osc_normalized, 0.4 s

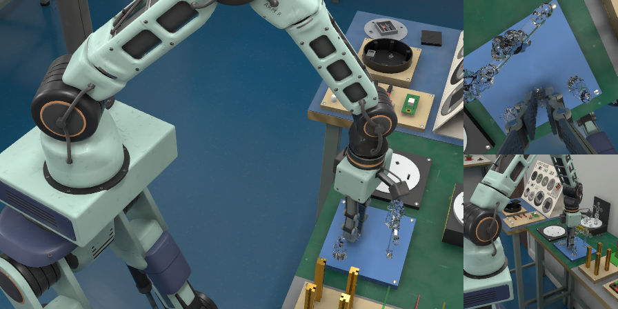R 437 253 36, 0 -1 -100, -6 -100 1, 14. Base. Camera 731 -580 1034, -41 60 -69, 83 55 -2

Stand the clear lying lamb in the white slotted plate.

[0.001, 0.000, 0.065, 0.000, 0.000, 0.000, 1.00, 0.000, 0.000, 0.000]
